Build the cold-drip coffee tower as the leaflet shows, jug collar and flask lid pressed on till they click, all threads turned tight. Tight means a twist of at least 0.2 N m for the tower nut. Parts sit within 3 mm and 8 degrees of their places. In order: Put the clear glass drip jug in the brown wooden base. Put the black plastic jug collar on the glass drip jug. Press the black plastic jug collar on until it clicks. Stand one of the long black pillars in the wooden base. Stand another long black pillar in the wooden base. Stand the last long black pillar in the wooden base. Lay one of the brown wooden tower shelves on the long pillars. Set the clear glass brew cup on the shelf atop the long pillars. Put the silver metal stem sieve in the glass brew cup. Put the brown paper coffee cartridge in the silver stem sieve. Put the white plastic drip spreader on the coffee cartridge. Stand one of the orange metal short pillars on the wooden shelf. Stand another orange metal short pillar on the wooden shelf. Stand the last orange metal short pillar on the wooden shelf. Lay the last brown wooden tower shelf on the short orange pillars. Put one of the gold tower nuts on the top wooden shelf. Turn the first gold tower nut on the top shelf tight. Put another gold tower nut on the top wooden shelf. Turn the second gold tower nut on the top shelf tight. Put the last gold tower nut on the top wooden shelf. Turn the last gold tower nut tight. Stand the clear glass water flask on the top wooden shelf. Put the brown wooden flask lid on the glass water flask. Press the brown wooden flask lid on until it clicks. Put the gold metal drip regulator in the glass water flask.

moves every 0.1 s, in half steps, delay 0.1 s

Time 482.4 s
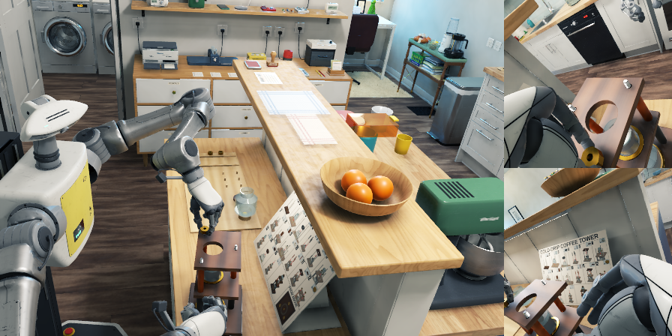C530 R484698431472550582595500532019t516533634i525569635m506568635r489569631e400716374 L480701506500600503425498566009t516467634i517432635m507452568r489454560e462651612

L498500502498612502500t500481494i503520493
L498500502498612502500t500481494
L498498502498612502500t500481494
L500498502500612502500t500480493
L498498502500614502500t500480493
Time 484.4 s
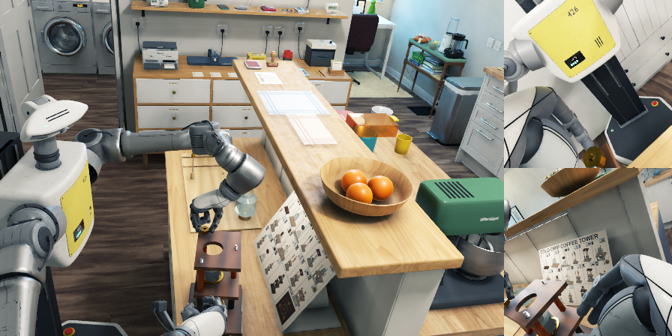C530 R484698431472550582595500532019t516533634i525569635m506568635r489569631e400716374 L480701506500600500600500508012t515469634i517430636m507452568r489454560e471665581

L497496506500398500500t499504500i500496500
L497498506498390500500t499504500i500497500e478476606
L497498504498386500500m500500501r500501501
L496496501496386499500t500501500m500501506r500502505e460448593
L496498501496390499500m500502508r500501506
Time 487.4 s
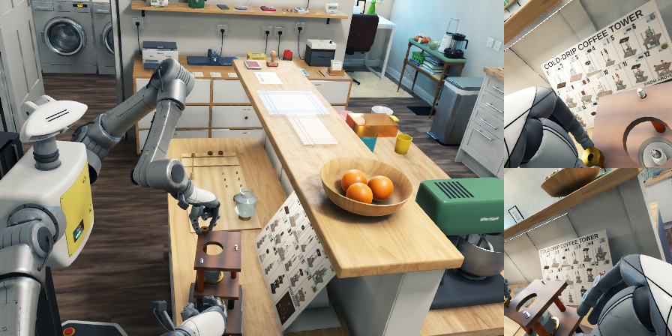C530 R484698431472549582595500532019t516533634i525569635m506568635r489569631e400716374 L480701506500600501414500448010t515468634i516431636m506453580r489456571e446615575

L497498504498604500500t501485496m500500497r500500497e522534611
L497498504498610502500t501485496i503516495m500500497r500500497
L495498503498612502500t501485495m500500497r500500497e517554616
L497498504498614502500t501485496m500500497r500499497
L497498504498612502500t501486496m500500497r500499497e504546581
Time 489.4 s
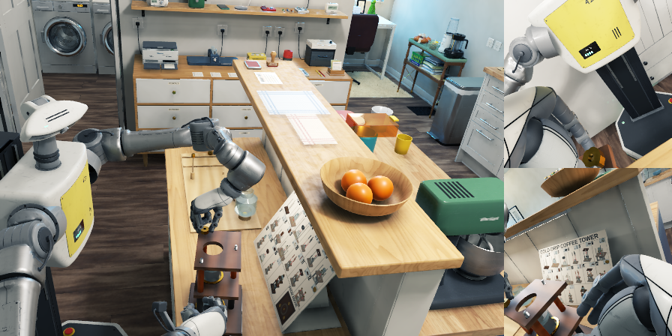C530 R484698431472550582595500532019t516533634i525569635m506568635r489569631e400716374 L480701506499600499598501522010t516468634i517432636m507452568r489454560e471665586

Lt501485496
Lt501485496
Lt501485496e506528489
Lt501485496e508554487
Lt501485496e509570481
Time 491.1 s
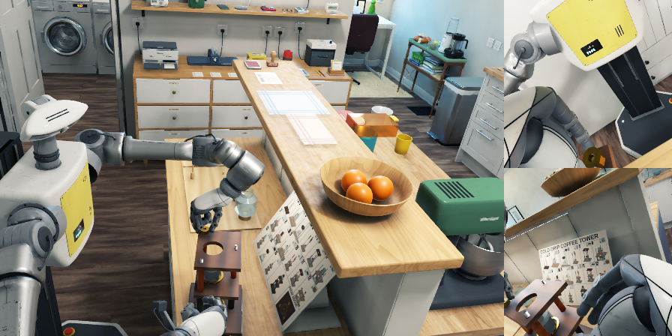C530 R484698431472550582595500532019t516533634i525569635m506568635r489569631e400716374 L480701506500600500596500528012t515469634i517431636m507452568r489454560e473678584

L497494506498398500500e487500597
L497494506498390500500t499504500i500495500m500500501
L495496503496386499500i499495499m500500502r500502505
L496498501496386497500t499502500m500502508r500503507
L496498501496388497500i499499500m500502508r500503507e477476559
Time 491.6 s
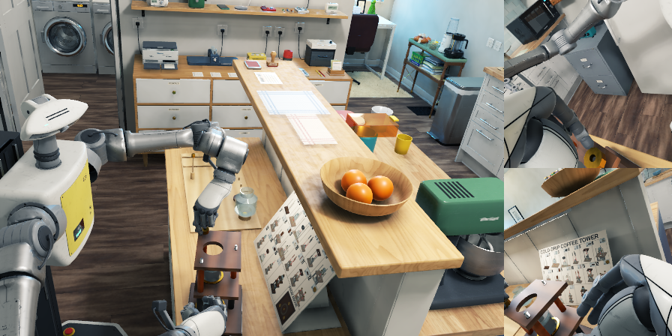C530 R484698431472550582595500532019t516533634i525569635m506568635r489569631e400716374 L481700507500600502537499593018t515473634i517426636m507452569r489454561e469675607

L496498501496388499500i500501500m500501508r500501506
L496500501496388499500m500499505r500500504
L496498501498388498500m500500503r500500503
L496498501498388498500m500499502r500500502
L496498499498386498500
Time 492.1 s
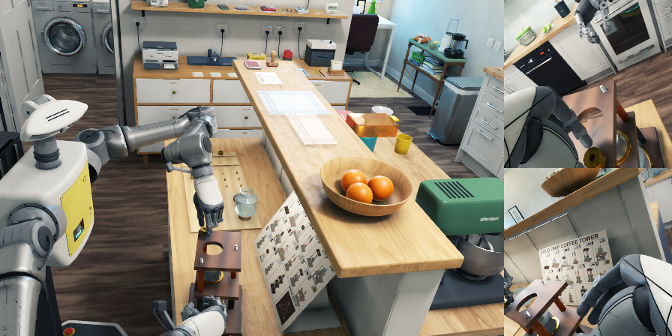C530 R484698431472550582595500532019t516533634i525569635m506568635r489569631e400716374 L480700507499600501440499580018t515473634i516425635m507453579r489457570e465666615

L498498500500386498500e509434412
L496500499502388498500e501416401
L496502501502388498500e480384392
L496502501503412496500e471390411
L497496504503454496500
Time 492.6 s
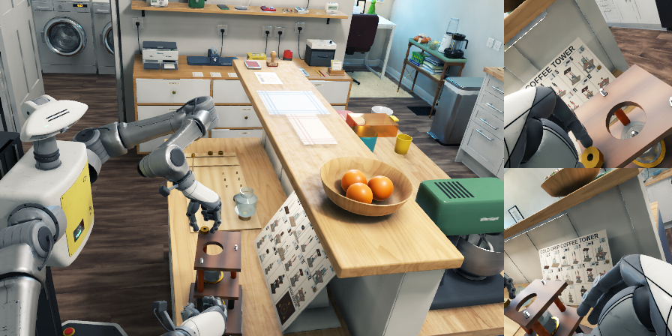C530 R484698431472550582595500532019t516533634i525569635m506568635r489569631e400716374 L480701506499600499400498491018t515473634i516425635m507453580r489457571e465647594

L499496506502486498500
hold
hold
L496498499500504500500t501496500i500503500
L496498499500506500500t501494500i500505500
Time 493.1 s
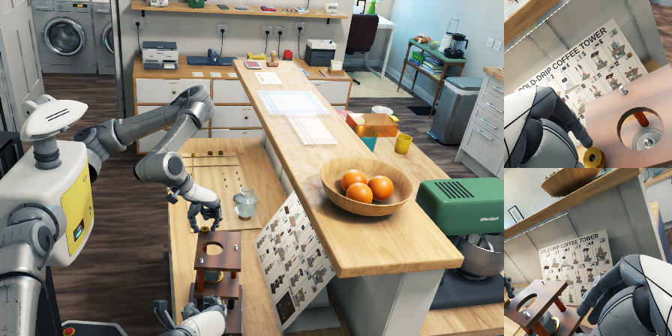C530 R484698431472550582595500532019t516533634i525569635m506568635r489569631e400716374 L480701507500600500404500471018t515473634i516425635m507453580r489457571e463639588

L497498504500506500500
Lt501495500i500505500
L499500504500502500500t500500499i500505500
L500500502500504500500t500496499i500504499
L498498502500516500500t501490497i501508497m500500497r500499497
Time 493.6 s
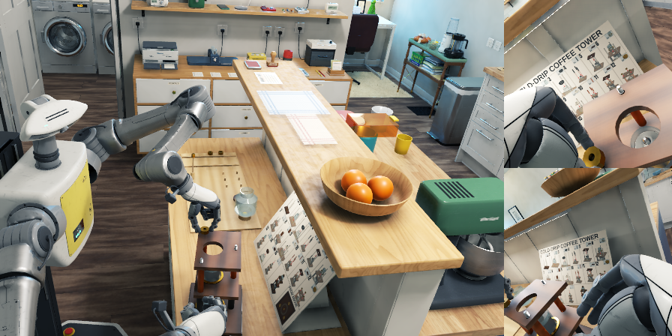C530 R484698431472550582595500532019t516533634i525569635m506568635r489569631e400716374 L480701507500600500403500475011t515468635i516430636m507453580r489457571e463640589

L498498502500532500500t502483495i502513495r500500497
L497498504498564500500t501484496m500500496r500500497e501526563
L497498504498594500500t501484496i502513496m500500497r500500497
L497498504498608500500t501485496m500500497r500500497
L497498504498612500500t501485496m500500497r500500497e492554594
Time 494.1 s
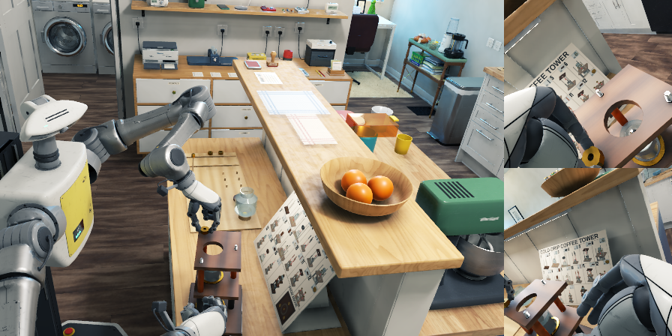C530 R484698431472550582595500532019t516533634i525569635m506568635r489569631e400716374 L480701506500600501402500519009t516467634i516431635m507453576r489457568e463645601

L498498502498614502500t501486496i502514496m500500497r500499497
L498498502498614502500t501486496m500500497r500499497
L500498502496610501500t501486496m500500497r500499497
L500498502496608501500t501486496m500500497r500499497
L498498502498608502500t500486496m500500497
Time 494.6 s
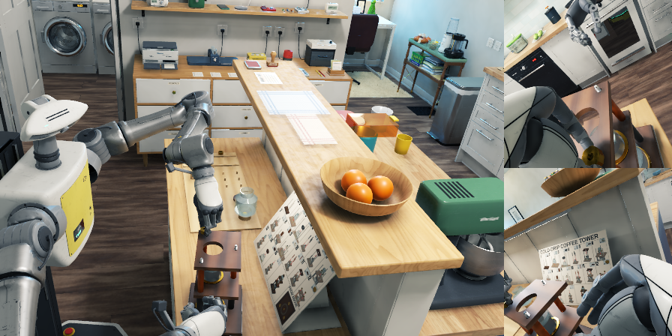C530 R484698431472550582595500532019t516533634i525569635m506568635r489569631e400716374 L480701507500600502456499590009t516466634i516431635m507452572r489455563e461656618

L498498502500612502500t500486496m500499497r500499498
L498498502500614502500t500486496r500499499
L498498502499614504500t500487496
L496498501500614502500t500487496e533530388
L496498501502614502500t500487496
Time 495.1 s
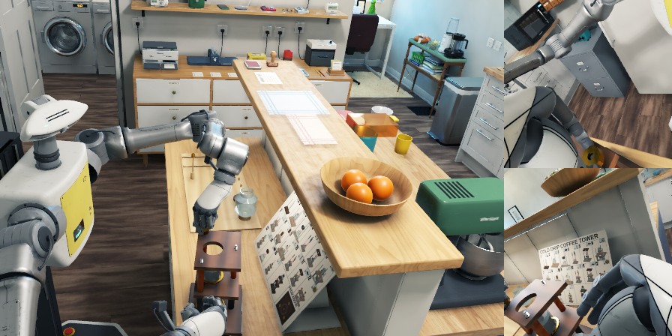C530 R484698431472550582595500532019t516533634i525569635m506568635r489569631e400716374 L481701507501600500560500580009t516466634i516430635m507451568r489454560e469669605

L496498501502614500500t500487496i503515495e517502375
L496498501502608500500t500487496e502466391
L496496501504572501500t500487496
L495496503504530501500t500486496e498480461
Lt500486496
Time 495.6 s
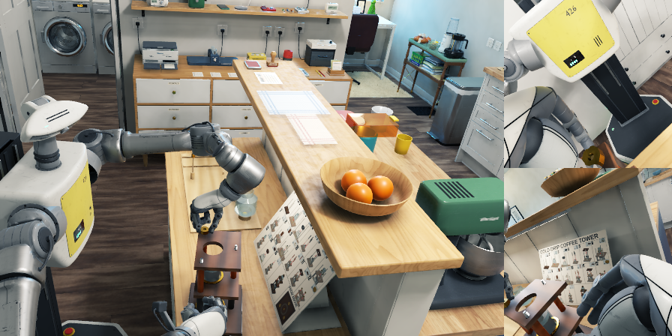C530 R484698431472549582595500532019t516533634i525569635m506568635r489569631e400716374 L481701506500600499600500502009t516467634i517431635m507451568r489454560e472667580

Lt500486496i501514496
Lt500488497i501511497
L497496504500498500500t500496499i501504499
L498496502500494500500t500501500i501500500
L498496502500484500500i501499500
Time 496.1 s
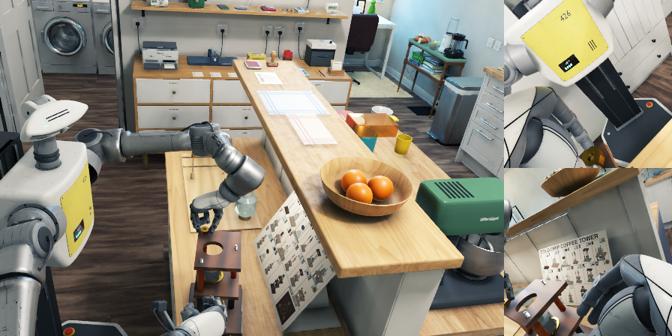C530 R484698431472550582595500532019t516533634i525569635m506568635r489569631e400716374 L481701506499600500600501499010t516467634i517431635m507451567r489454560e472666580

L497494504500472500500t500501500
L497494504500442498500i500499500e496490550
L497494504500410498500t500502500i500498500
L497494504498392500500t500502500i500497500e482478604
L497496504498386502500
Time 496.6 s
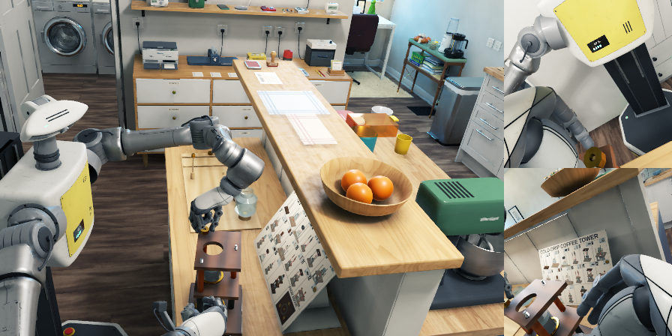C530 R484698431472549582595500532019t516533634i525569635m506568635r489569631e400716374 L481701506501600501592499540014t515469634i517428635m507451567r489454560e471664590

L497498504498386500500t500503500m500501505r500502504
L496498501496388499500i499500500m500501506r500503507e456442588
L496498501496394497500m500500506r500502508
L495496503496398497500m499500507r500501506e447410543
L495498503496402497500r500500504e449406518
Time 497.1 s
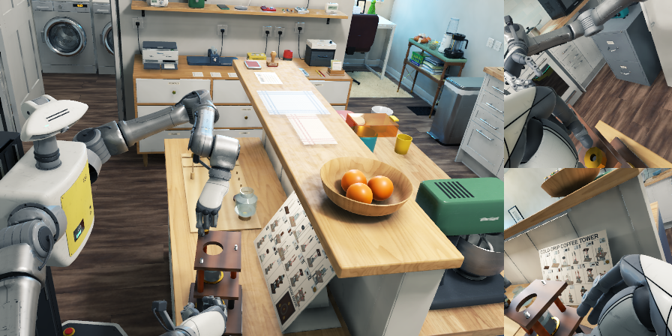C530 R484698431472549582595500532019t516533634i525569635m506568635r489569631e400716374 L481700506500600502514498599017t515473634i517426635m507452573r489457566e461650614

L495498503496406499500m500501504r500500503
L496498501498404498500m500500502
L498500502498398498500m500500502
L498500502498392498500e497460439
L498498502500388498500
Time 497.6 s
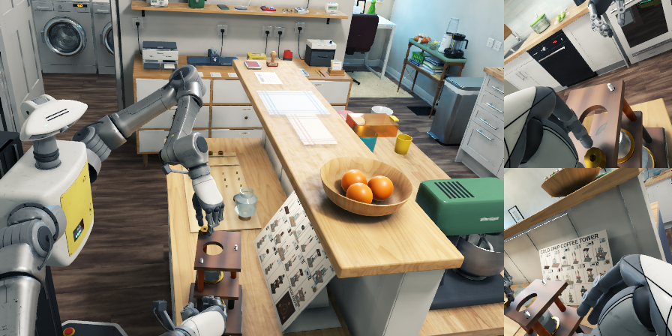C530 R484698431472550582595500532019t516533634i525569635m506568635r489569631e400716374 L480700507499600501432499573017t515473634i517426635m507453579r489457571e452632613

L498498500503386496500
L498498500503386496500e492450377
L498500502503388496500
L498502502502386498500e481464370
L498504502504400499500e476472381
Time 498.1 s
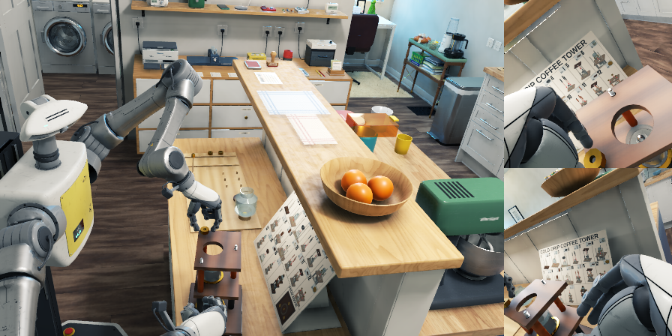C530 R484698431472550582595500532019t516533634i525569635m506568635r489569631e400716374 L481701506499600499402499480017t515473634i517426635m507453580r489457571e450620587

L496500501504442499500
L495498503504480499500
hold
hold
Lt501497500i500502500
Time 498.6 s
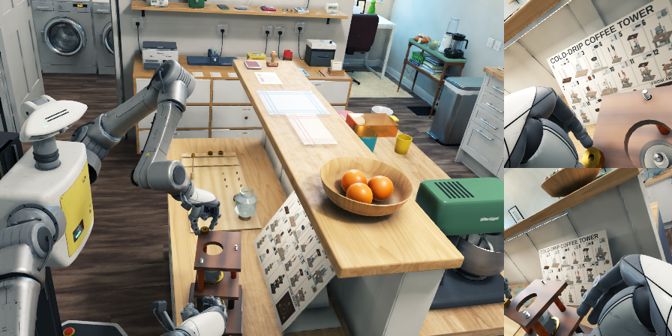C530 R484698431472550582595500532019t516533634i525569635m506568635r489569631e400716374 L480701506500600500422500438017t515473634i517426635m507453580r489457571e447616572

L496500499500502500500t501495500i500504500
L496500501500504500500t501495500i500504500
L497498504t501496500i500504500
L499498504500502500500t501496500i500505500
L497498504500502500500t500501500i500505500
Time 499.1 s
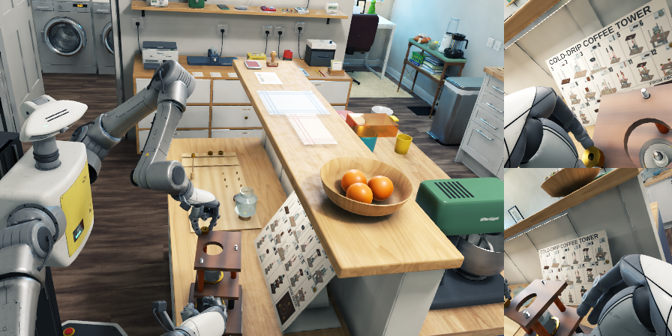C530 R484698431472550582595500532019t516533634i525569635m506568635r489569631e400716374 L480701506500600501420500439011t515469634i517429636m507453580r489457571e447616572

L497498504500502500500t500495499i500504499
L498498502500508500500t501489497i501509497m500500497r500500497
L498500502498532500500t502483495i502514495
L498498502498558500500t501484495m500500496r500500497
L497498504498586500500t501484495i502515495m500500497r500500497e513518585
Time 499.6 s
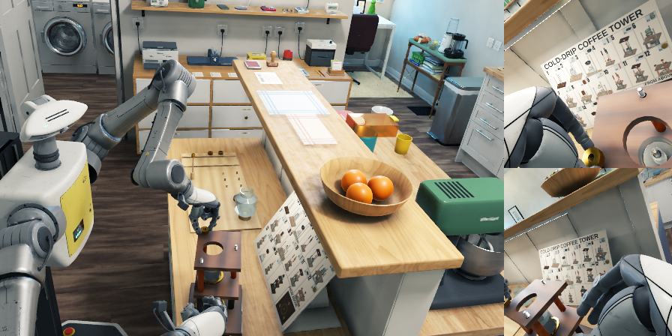C530 R484698431472549582595500532019t516533634i525569635m506568635r489569631e400716374 L480701506500600501415500448009t516467634i516431635m507453578r489457569e448616575

L497498504500604500500t501484496m500500497r500500497
L497498504498610500500t501485496m500500497r500500497
L498498502498612502500t501485496m500500497r500499497e515554616
L497498504498612502500t501485496m500500497r500499497
L497498504498612502500t501485496m500500497r500499497e503546583
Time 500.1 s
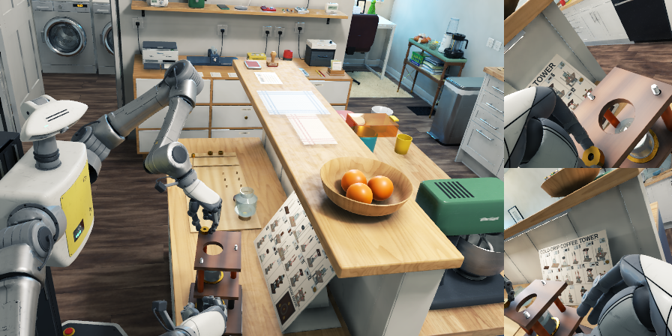C530 R484698431472550582595500532019t516533634i525569635m506568635r489569631e400716374 L480701506500600501406500535009t516467634i516431635m507453573r489456565e451625602

L498498502496602501500t501485496m500500497r500499497
L498498502496592501500t501486496m500500497
L498498502498588502500t501485495m500499498r500499499e521550519
L498498500498590502500t501486496m500499498r500499499e549600511
L498498502498594502500t501486495e561620495
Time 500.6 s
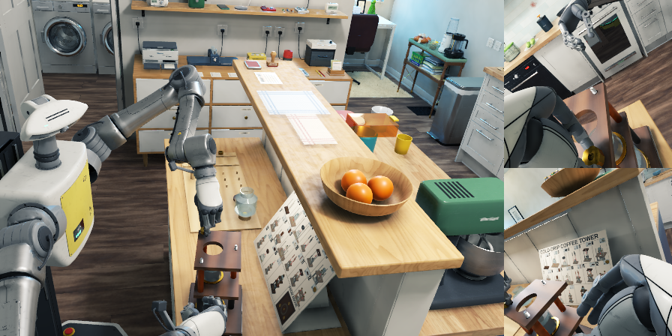C530 R484698431472550582595500532019t516533634i525569635m506568635r489569631e400716374 L480701507501600501470499595009t516466634i516431635m507452569r489455561e453635615

L497498504500602502500t501485496
L496498501500608502500t500485496
L496498501500612502500t500486496
L496498501502614500500t500485496e541550391
L496498501502614500500t500485495
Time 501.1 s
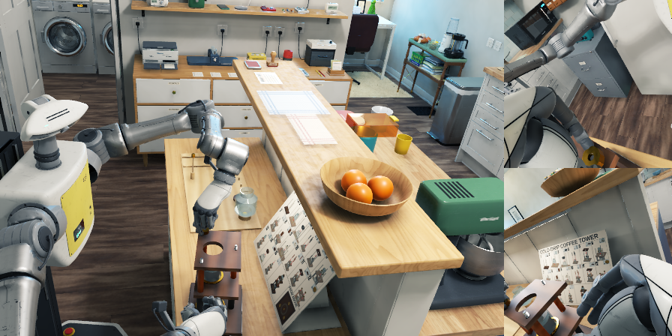C530 R484698431472550582595500532019t516533634i525569635m506568635r489569631e400716374 L481702507501600499559501581009t516467634i516431635m507452567r489454560e467660606

L496498501504606501500t500485495e517506385
L496498501504568501500t500485495
L496498501504526501500t500485496
Lt500485496
Lt500484496
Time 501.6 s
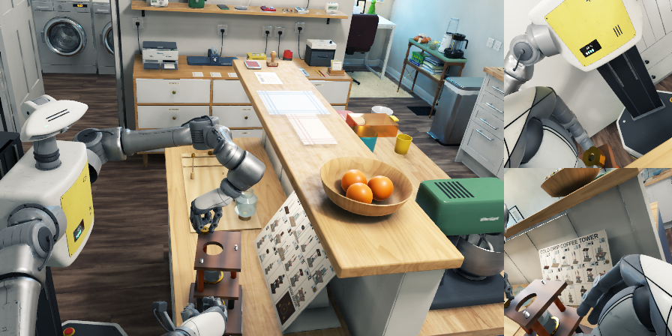C530 R484698431472550582595500532019t516533634i525569635m506568635r489569631e400716374 L480702506499600499597501523010t516467634i516432635m507452567r489454560e471664587

Lt500488497i502511497
L497498504502498498500t500496499i501504499
L497498504500492498500t500501500i500499500
L497496504500484500500
L497494504500470500500t500501500i500499500e497490522
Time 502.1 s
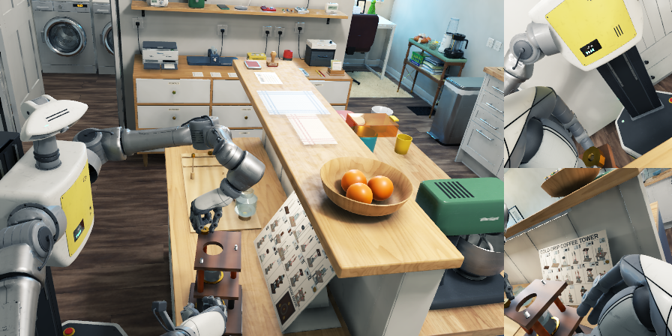C530 R484698431472550582595500532019t516533634i525569635m506568635r489569631e400716374 L480702506500600500597500525011t515468634i517431635m507452567r489454560e471663587

L498492502500438500500
L497492504500406498500t500503500i500497500e481476586
L497496506498390500500t500503500i500497500e469460600
L497496506498386500500
L497496504498386500500t500502500m500501505r500502504
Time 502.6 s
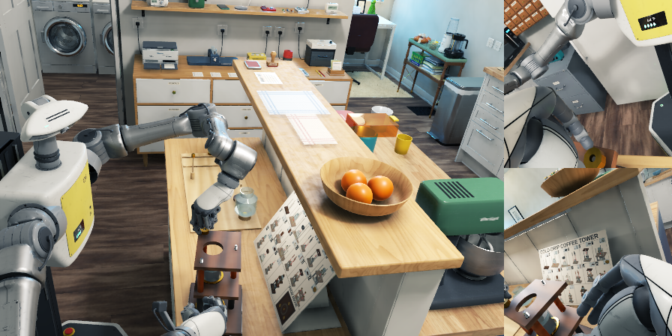C530 R484698431472549582595500532019t516533634i525569635m506568635r489569631e400716374 L481701506500600501564499577016t515471635i516427635m507452567r489454560e467657603

L498498502496388497500m500502508r500501506e445414556
L496498499496398497500m500502508r500501506e437390527
L496496501496408497500m500502505r500501506
L495496503496412497500m500501503r500501505
L495498503498412498500m500500502r500501504e469440475
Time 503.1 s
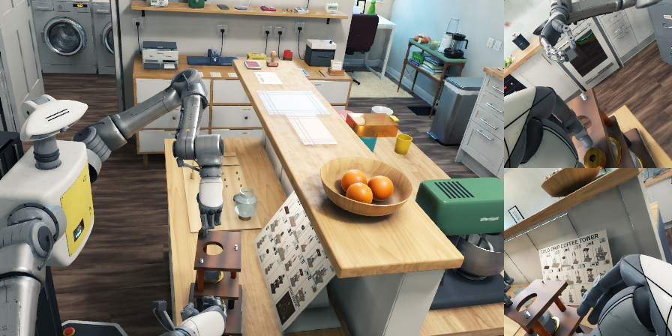C530 R484698431472549582595500532019t516533634i525569635m506568635r489569631e400716374 L481701506499600501474498596017t515473634i517426635m507454576r489456567e452633614

L496498501498410498500m500499502
L498498502500402498500r500500501e493460440
L498498500501392496500m500499502
L498496500501388496500e490452393
L498496500501388496500m500499502
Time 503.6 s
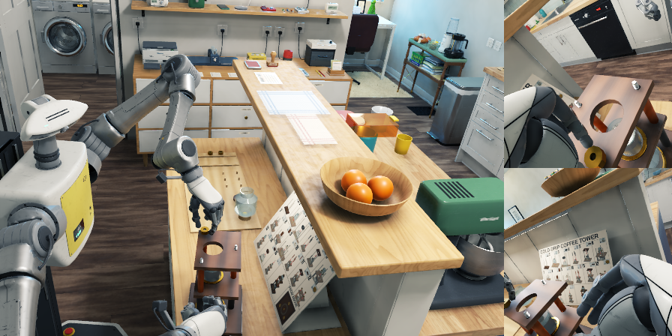C530 R484698431472550582595500532019t516533634i525569635m506568635r489569631e400716374 L480701507499600500409499542017t515473634i517426635m507454578r489456571e447620602

L500498502502388498500e479458369
L498500502504388499500
L498500502504388499500
L496502501504392499500
L496502501504428499500
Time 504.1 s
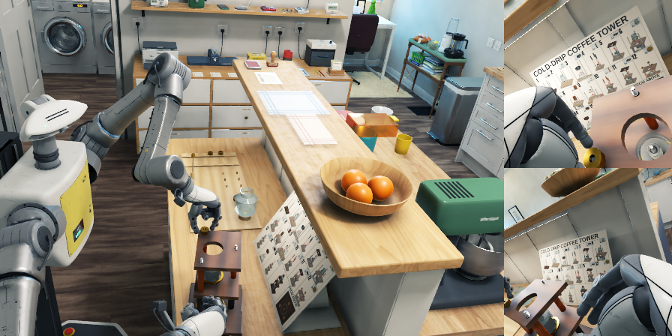C530 R484698431472550582595500532019t516533634i525569635m506568635r489569631e400716374 L480701506499600499417499445018t515473634i517426635m507453580r489456571e443611572

L498500502504470499500
hold
hold
Lt501497500i500501500
L498498502500498500500t501494500i500505500
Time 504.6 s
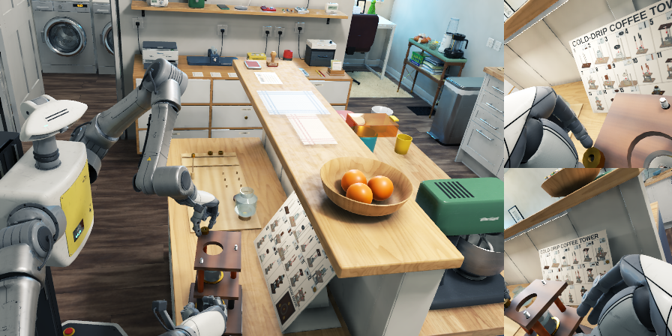C530 R484698431472550582595500532019t516533634i525569635m506568635r489569631e400716374 L480702507500600500439500421018t515473634i517426635m507453580r489456571e442612563

hold
L497498504498502500500t501495500i500505500
Lt500500499i500505500
L497498504500506498500t500496499i500503499e496498497
L498498502500528500500t501490497i501508497m500500498r500500498e498496514
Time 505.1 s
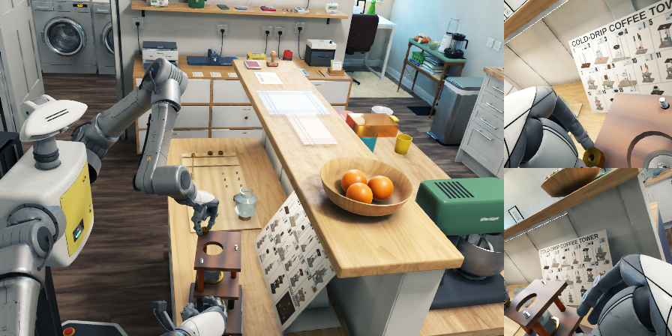C530 R484698431472550582595500532019t516533634i525569635m506568635r489569631e400716374 L480701506500600500439500421011t515469635i517431636m507453580r489456571e442612564

L496498501500556500500t502483496i502512496m500500496r500500497
L497498504500584500500t501484496i502514496r500500497
L497498504498602500500t501485496m500500497r500500497
L497498504498610500500t501485496m500500497r500500497e525526617
L497498504498612500500t501486496m500500497r500500497
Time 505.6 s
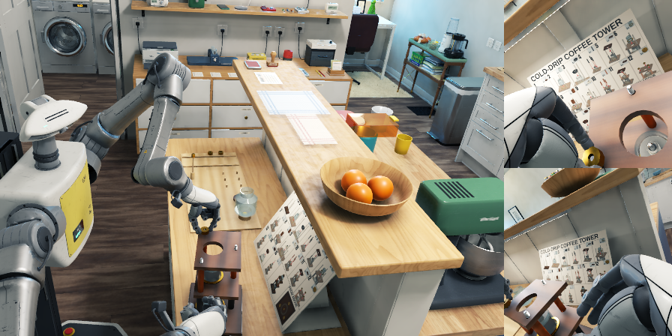C530 R484698431472550582595500532019t516533634i525569635m506568635r489569631e400716374 L480702506500600501406500467009t516467634i516431635m507453576r489456568e444612578

L497498504498612502500t501485496m500500497r500499497e522550623
L497498504498612502500t501486496m500500497r500499497
L497498504498612502500t501486496m500500497r500499497e510550595
L497500504498608502500t501486496m500500497r500499497
L498498502496598501500t500487496m500500497
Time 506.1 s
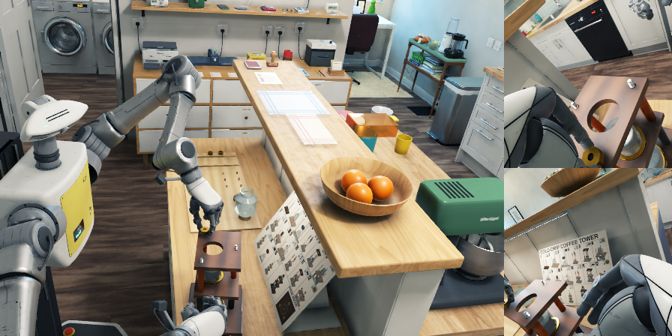C530 R484698431472550582595500532019t516533634i525569635m506568635r489569631e400716374 L480702506500600502422499563009t516466634i516431635m507453572r489455563e448623607

L500498502496588501500t500487496m500499497r500499499e522548530
L500498502498586502500t500487496i502515495r500499499e553596526
L498500502500594502500t500486496e575642515
L498500502499600504500t500486496
L498498502499606504500t500486496
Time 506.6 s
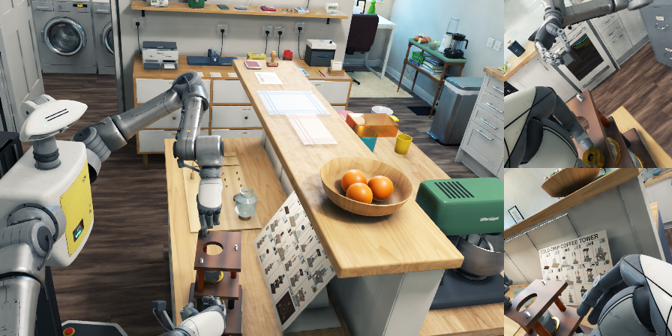C530 R484698431472550582595500532019t516533634i525569635m506568635r489569631e400716374 L480702506501600501496499600009t516467634i516431635m507452568r489454560e457642615

L496498501500610502500t500486496
L496498501500614502500t500486496e545562404
L498498502502606502500t500486496
L496498501502568502500t500486496
Lt500486496
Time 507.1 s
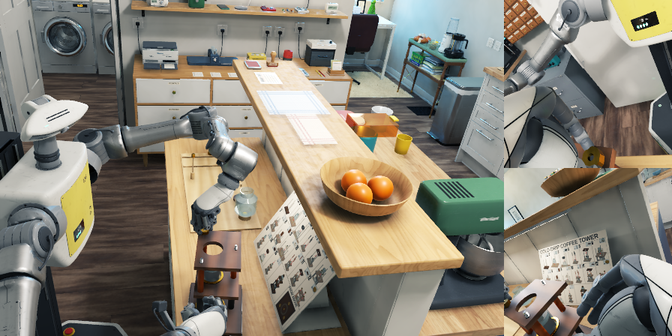C530 R484698431472550582595500532019t516533634i525569635m506568635r489569631e400716374 L481702506501600499580500559009t516467634i516431635m507452568r489454560e469662598

Lt500486496
Lt500485496
Lt500489497i502511497
L498498502502496500500t500496499i501504499
L497496504502486500500t500501500i500499500
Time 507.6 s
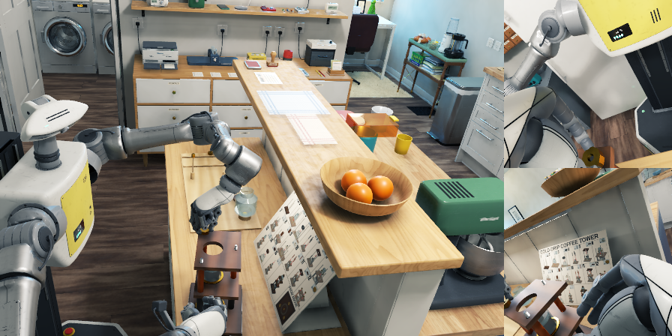C530 R484698431472550582595500532019t516533634i525569635m506568635r489569631e400716374 L480702506500600499587501550010t516467634i516432635m507452568r489454560e470663595

L497494504502448500500e487484547
L497494504500410498500i500499500
L497494506498392498500t500501500i500499500e462448589
L497494504498388500500t500503500i500498500
L498494502498392500500i500497500
